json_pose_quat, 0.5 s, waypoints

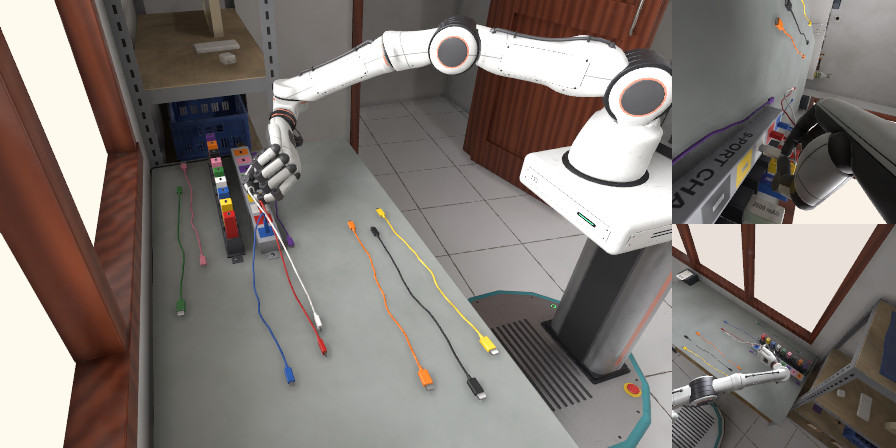R 804 -243 74, 82 30 -49, -35 94 -2, 0, tips 25 55 154, 26 76 156, 9 63 90, -14 59 80, -31 59 73. Base. Camera 881 637 651, -25 -76 -61, -95 31 0
{"arm": {"position": [0.804, -0.243, 0.074], "rotation": [0.497, -0.158, 0.849, 0.082], "gripper": 0.000, "thumb": [0.025, 0.055, 0.154], "index": [0.026, 0.076, 0.156], "middle": [0.009, 0.063, 0.090], "ring": [-0.014, 0.059, 0.080], "little": [-0.031, 0.059, 0.073]}, "base": [0.000, 0.000, 0.000]}

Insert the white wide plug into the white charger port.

{"arm": {"position": [0.796, -0.248, 0.076], "rotation": [0.576, -0.098, 0.809, 0.055], "thumb": [0.025, 0.062, 0.151], "index": [0.028, 0.069, 0.152], "middle": [0.009, 0.063, 0.089], "ring": [-0.015, 0.062, 0.079], "little": [-0.030, 0.059, 0.073]}}
